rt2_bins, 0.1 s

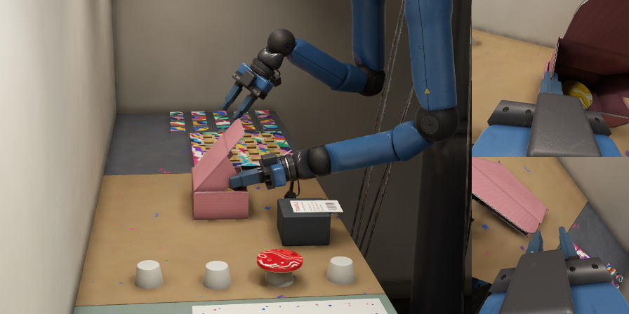R 447 -117 227, 59 3 -81, 66 -60 46, 35. L 460 84 96, 98 0 -21, 1 -100 3, 2. Base. Camera 652 1876 717, -10 -95 -30, -99 11 0

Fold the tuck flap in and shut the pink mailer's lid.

0 130 143 129 113 132 147 159 128 128 128 128 128 128 254 128 128 128
